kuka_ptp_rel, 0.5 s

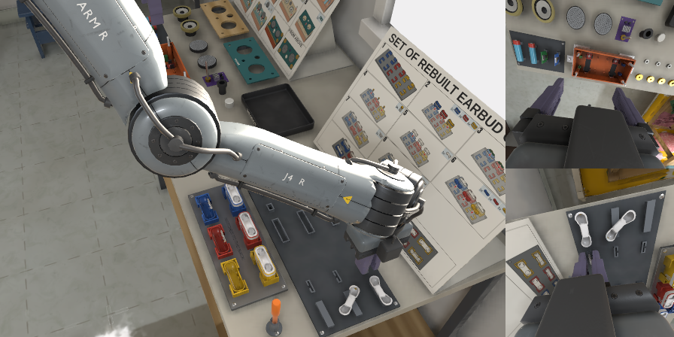R joints 14 25 4 49 -46 -58 121, 436 -453 797, 0 0 -100, -100 0 0, 12. L joints -33 -1 2 126 11 -93 -13, 240 270 945, 0 0 -100, 0 -100 0, 94. Torso joints 627. Base. Camera 87 -785 1552, 24 61 -75, 93 -36 0

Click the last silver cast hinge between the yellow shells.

R: PTP_REL {A1 0.84, A2 -0.15, A3 -1.09, A4 -2.41, A5 2.00, A6 1.39, A7 -1.61}
R: GRIP(0.3)
